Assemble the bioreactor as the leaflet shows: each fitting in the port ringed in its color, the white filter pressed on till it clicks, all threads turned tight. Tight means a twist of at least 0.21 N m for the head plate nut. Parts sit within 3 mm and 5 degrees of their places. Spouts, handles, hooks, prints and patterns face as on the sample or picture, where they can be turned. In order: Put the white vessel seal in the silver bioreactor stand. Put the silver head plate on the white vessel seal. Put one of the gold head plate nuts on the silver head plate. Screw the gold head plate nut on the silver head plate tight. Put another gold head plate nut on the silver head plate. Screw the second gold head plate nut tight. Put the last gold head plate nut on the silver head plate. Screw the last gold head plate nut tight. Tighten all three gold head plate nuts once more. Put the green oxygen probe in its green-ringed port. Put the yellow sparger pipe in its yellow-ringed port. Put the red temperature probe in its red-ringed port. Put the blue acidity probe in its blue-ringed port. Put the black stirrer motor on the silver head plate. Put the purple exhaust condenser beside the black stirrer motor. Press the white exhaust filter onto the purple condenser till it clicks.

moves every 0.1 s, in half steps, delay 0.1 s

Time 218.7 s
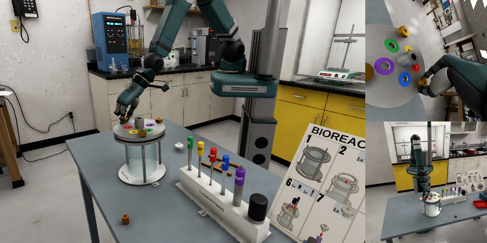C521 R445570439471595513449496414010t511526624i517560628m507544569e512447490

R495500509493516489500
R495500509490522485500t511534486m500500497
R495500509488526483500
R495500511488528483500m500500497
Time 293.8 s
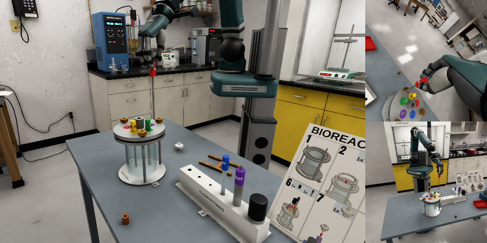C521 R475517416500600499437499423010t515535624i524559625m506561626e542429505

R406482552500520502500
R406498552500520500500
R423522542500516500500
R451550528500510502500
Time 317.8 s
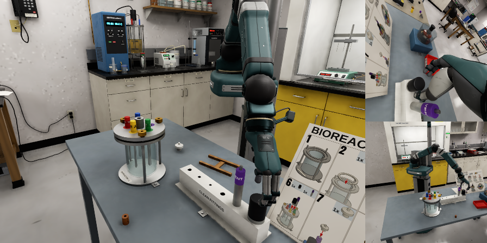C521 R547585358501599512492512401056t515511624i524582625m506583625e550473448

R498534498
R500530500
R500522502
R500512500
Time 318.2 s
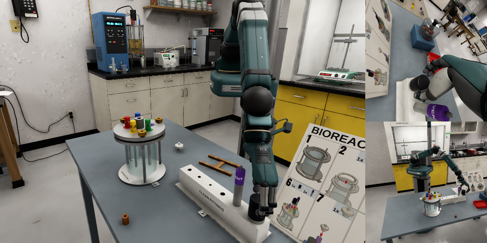C521 R547592358501599512492512401056t515511624i524582625m506583625e550477446

hold
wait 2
Rt500506500i500495500m500495500
hold
Ri500495500m500495500
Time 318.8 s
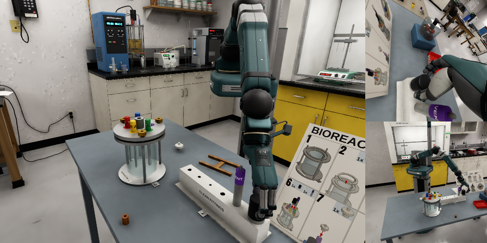C521 R547592358501599512492512401054t515512624i524581625m506582625e550478446

Rt500504500i500495500m500495500
Rt500504500m500495500
Rt500504500i500495500m500495500
Rt500499500i500496500m500496500
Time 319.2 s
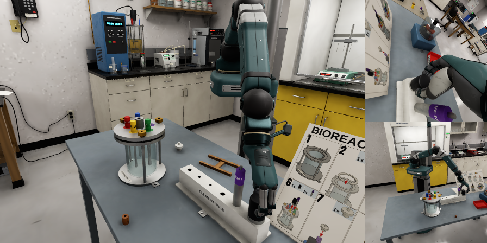C521 R547592358501599512492512401040t515518624i524574625m506574625e550478446

Ri500496500m500496500
Rt500501500i500501500m501500500
R500500502t501514498i499495499m500495499
Rt502526494i499490498m500490497
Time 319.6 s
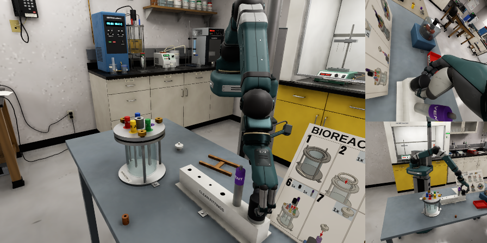C521 R547592358501599512492512401037t515519624i524571625m507572625e550478446

Rt503533490i498485496m499485494
hold
Rt503532490i498483496m499483494
hold
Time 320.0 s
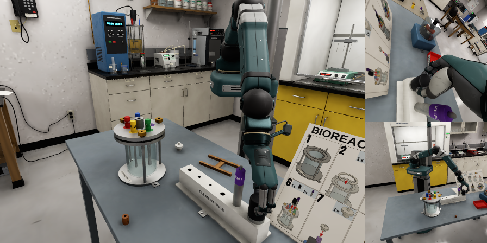C521 R547592358501599512492512401034t515521624i523570625m506571625e550478446

hold
hold
R500478500
R500456500
R500430500
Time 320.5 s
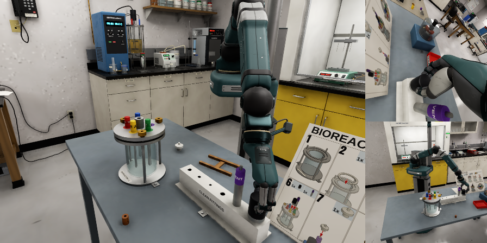C521 R547590358501599512492512401034t515521624i523570625m505570625e550477446

R500412502
R498404500
R498404500
R495400505
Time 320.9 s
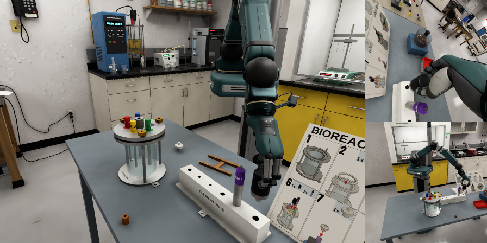C521 R547571358501599512492512401034t515521624i523570626m505570625e551466452

R489396511500502500500
R474400521500506500500
R460406531502508500500t502532489m500485494
R445420543502510500500
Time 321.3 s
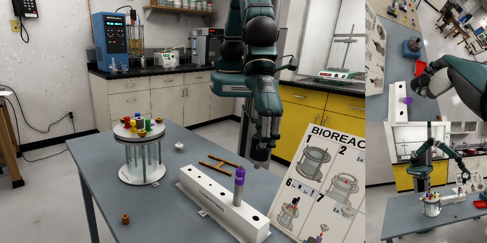C521 R543550361501599511489511401034t515521624i523570626m505570625e550455461

R434436555500512500500
R425452564500516500500
R420468567500518500500
R416482567502518500500
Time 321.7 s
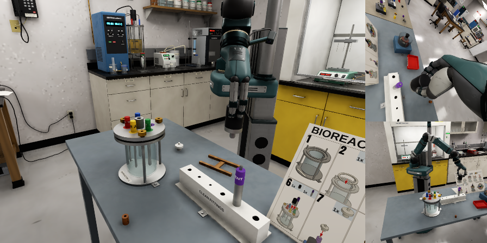C521 R529537373503599511479511403034t515522624i523570626m506570625e547444473

R412490570502518500500
R412496572500518500500
R412498572500520500500
R412498572502520500500
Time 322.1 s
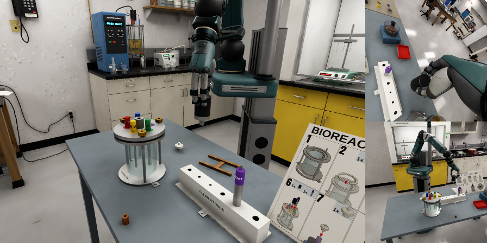C521 R508536390505599511463512408034t515522624i523570626m506570625e541437485

R412500570502520500500
R412500572500522500500
R412500572500522500500
R412498572500522500500
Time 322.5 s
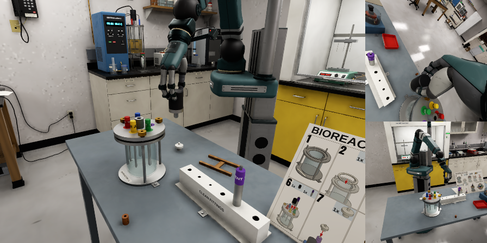C521 R490536405507599510448512415034t515522624i523570626m506570625e537435491

R410500572502522500500
R411500574502522502500
R413500574500522502500
R418508569500522502500
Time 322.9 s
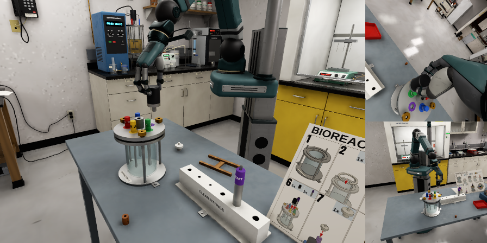C521 R474536418508599509436512424034t515522624i523570626m506570625e534434495

R425520562500520500500
R451530541502512500500
R476532519
R493520507
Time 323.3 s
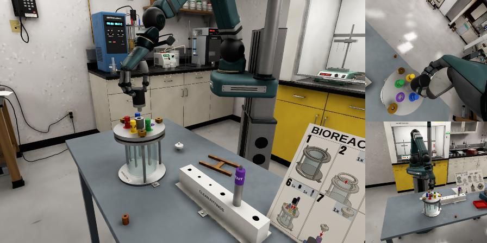C521 R461543429509599509428513432034t515522624i523570626m506570625e527436496

hold
hold
hold
hold
R500506498
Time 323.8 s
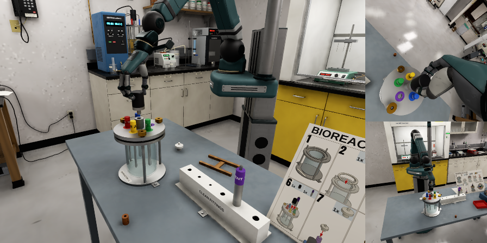C521 R461543429509599509428513432034t515522624i523570626m506570625e527436496

R498514498
R498516498
R500512500
R500510500498502500500t501531490i498483495m500484494
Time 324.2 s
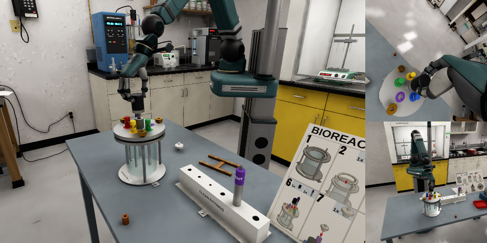C521 R461546429509599509428513432034t515522624i523570626m506570625e526437495

R500510502
R502512504496502502500
R502510504494502503500
R503508506494504503500
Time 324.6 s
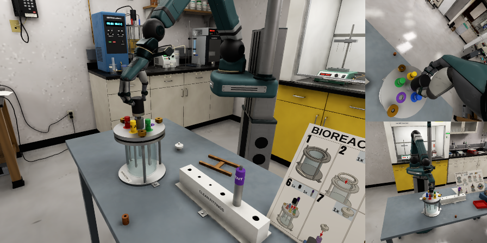C521 R461549429509599507427511433034t514522624i523570626m506571625e525438494

R503510506
R500514502
R500516500t504531490
hold
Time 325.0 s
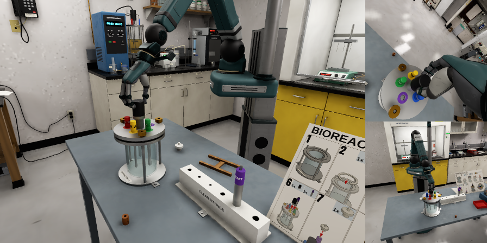C521 R461552429507600504426508434034t514522624i523570626m506571625e524438494

R500508502500500500500
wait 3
Rt502516497i499491498m500492498
R500506502t500501500i500500501m500499500
Rt500498500i500502500m500502500
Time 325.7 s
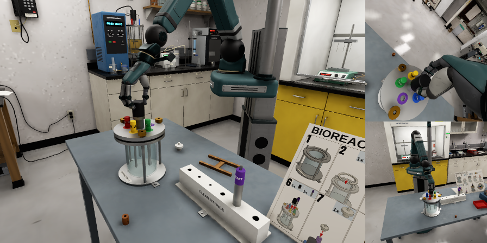C521 R461552429507600504426508434035t514520624i524570626m506571625e524438494

Rt500496500i500504500m500504500
Rt500491499i500510499m500510499
Ri500510500m500510500
Rt501496500i500506500m500505500
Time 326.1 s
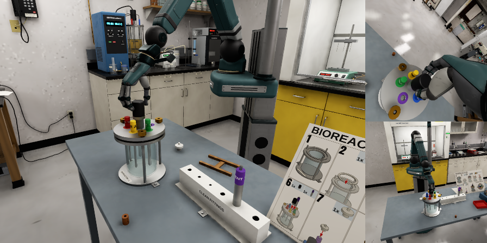C521 R461553429507600504426508434048t514514624i524577626m506578625e524439494

Rt501500501i500501500
R500496500t501507501i500495500m500495500
R500480500
R506460497i500495500m500495500
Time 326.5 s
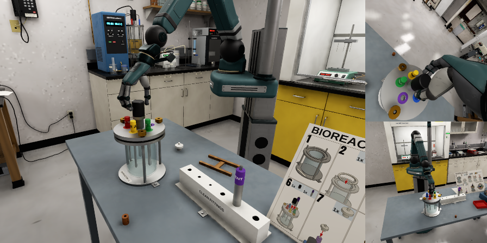C521 R461552429507600504426508434049t515515625i524578626m506579625e524438494

R526450483498494500500t500505500i500495500m500495500
R548452464498486502500t500505499i500497499m500498499
R568476447500480502500t501521495i499489498m500491498
R579500438498478500500t500507499i500496500m500497500
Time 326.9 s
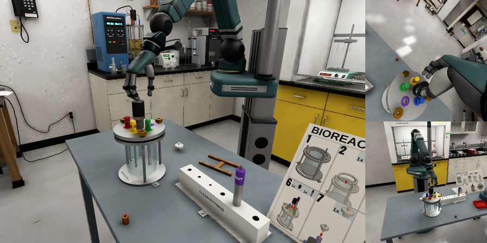C521 R468542424506600504430507429036t516522624i524573625m506573625e530435497

R582516435498478500500t501516496i499491498m500491498
R584524435498478500500t499490502i501505501m500503501
R584526435498478502500
R584526435498478502500
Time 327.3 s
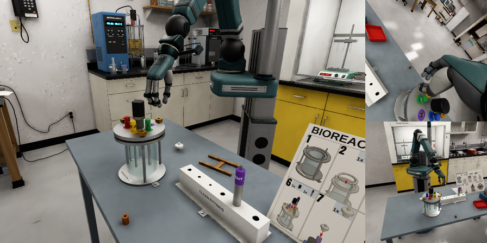C521 R485546411504600504443506418023t516530623i523568625m506569624e534436492

R584526435498478500500
R585526437496478501500
R585526437496478502500
R584524435496480501500
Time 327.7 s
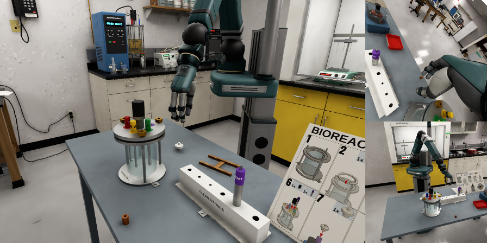C521 R505552395502600503460503408035t515522624i524572625m506572625e538440481

R585526437498480500500
R585526437498480500500
R585526437496480501500
R583526439496482501500
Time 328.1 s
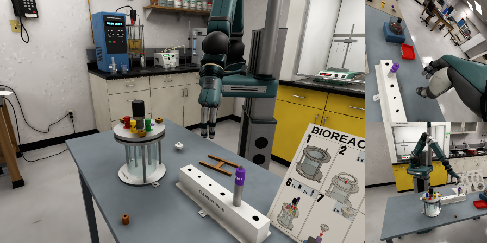C521 R520557383501600502472502404035t515522624i524572625m506572625e541444474

R578532444496484501500
R568538449496486501500
R546538466498490500500
R522534485
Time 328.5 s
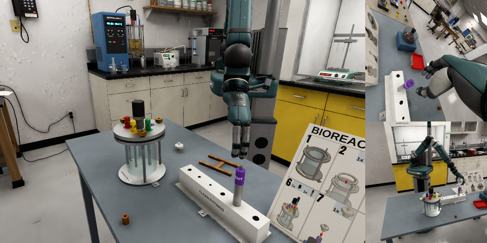C521 R536565371500600500484500401035t515522624i524572625m506572625e546451464

R510520497
hold
hold
hold
